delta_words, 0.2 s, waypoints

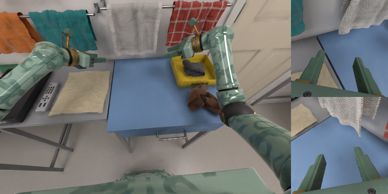R 112 325 493, -77 53 36, 42 0 91, 50. L -229 338 470, 45 54 71, 85 -1 -53, 49. Base. Head -5 55. Camera 1282, 0 82 57, 100 0 0

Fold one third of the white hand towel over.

R left 11 down 5 away 17 tipaway 2 cw 4 tipleft 4 L right 13 down 2 away 22 tipaway 4 cw 6 tipright 3 B500500500
